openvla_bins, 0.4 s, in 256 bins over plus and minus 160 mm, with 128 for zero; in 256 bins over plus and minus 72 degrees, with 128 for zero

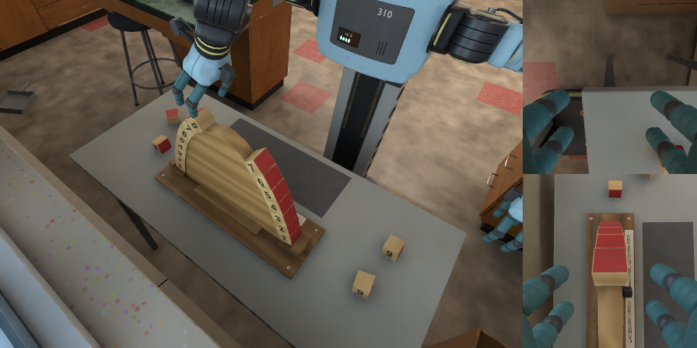R -122 -162 621, -29 38 88, 61 -63 48, 68, tips 18 -42 131, 19 42 131, -19 42 131, -19 -42 131. L 553 128 693, 1 61 79, -63 62 -47, 67, tips 18 42 131, 19 -42 131, -19 -42 131, -19 41 131. Base. Camera 1520, -1 -61 -79

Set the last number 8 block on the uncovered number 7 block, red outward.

127 128 129 128 128 128 156 128 128 128 128 128 128 128 128 128 128 128 128 127 128 128 128 128 128 154 128 128 128 128 128 128 128 128 128 128 128 128 163 88 128
